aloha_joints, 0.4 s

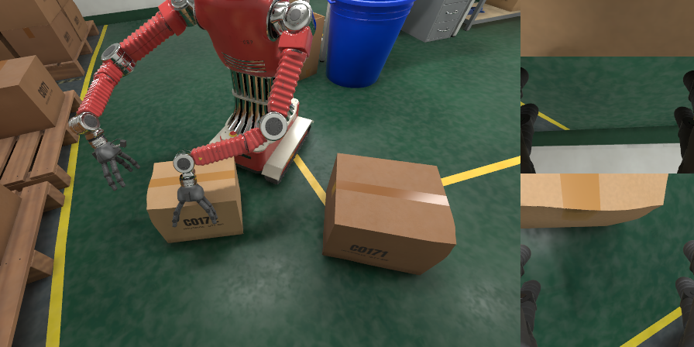R joints 91 39 -74 66 94 -62 -19, 734 -233 367, 11 44 -89, 79 51 35, 126, tips 18 -74 147, 18 74 147, -18 74 147, -18 -74 147. L joints 73 7 -60 64 10 -79 -8, 741 103 291, 43 26 -87, -53 85 -1, 126, tips 18 74 147, 18 -76 146, -18 -74 147, -18 74 147. Torso joints 39. Camera 1006 562 1092, -55 -33 -77, -47 88 -4
[1.278, 0.130, -1.046, 1.122, 0.174, -1.386, -0.137, 1.00, 0.018, 0.074, 0.147, 0.018, -0.076, 0.146, -0.018, -0.074, 0.147, -0.018, 0.074, 0.147, 1.581, 0.687, -1.289, 1.146, 1.635, -1.077, -0.335, 1.00, 0.018, -0.074, 0.147, 0.018, 0.074, 0.147, -0.018, 0.074, 0.147, -0.018, -0.074, 0.147, 0.039]

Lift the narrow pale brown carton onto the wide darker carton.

[1.194, 0.379, -1.096, 1.495, 0.098, -1.341, -0.201, 1.00, 0.018, 0.074, 0.147, 0.018, -0.074, 0.146, -0.018, -0.074, 0.147, -0.018, 0.074, 0.147, 1.538, 0.665, -1.284, 1.105, 1.608, -1.010, -0.375, 1.00, 0.018, -0.074, 0.147, 0.018, 0.074, 0.147, -0.018, 0.074, 0.147, -0.018, -0.074, 0.147, 0.039]
